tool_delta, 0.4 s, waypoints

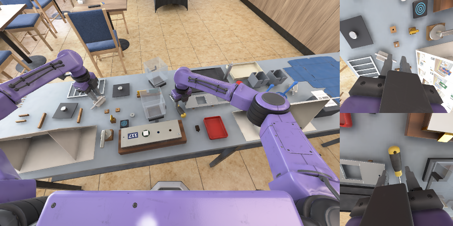R 59 619 456, 0 100 0, -89 0 -46, 46. L -382 534 446, 1 100 -1, -24 0 -97, 24. Base. Head 0 57. Camera 682, 0 84 54, 100 0 0

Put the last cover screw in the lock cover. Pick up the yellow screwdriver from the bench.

R500500500 L497499598500499499500 B500500500 E500500
